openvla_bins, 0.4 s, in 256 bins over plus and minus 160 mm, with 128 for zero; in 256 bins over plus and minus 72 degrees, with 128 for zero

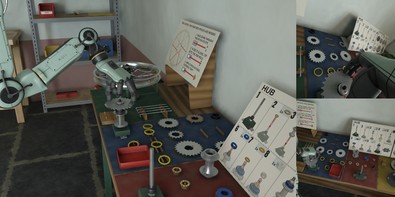R -105 4 1151, 2 92 38, 86 18 -48, 87, tips 19 0 149, 31 105 151, 8 109 150, -14 51 67. Base. Camera 586, -1 -92 -38

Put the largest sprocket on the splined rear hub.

127 132 129 128 128 128 160 128 128 128 128 128 128 128 128 128 128 128 128 128 128 128
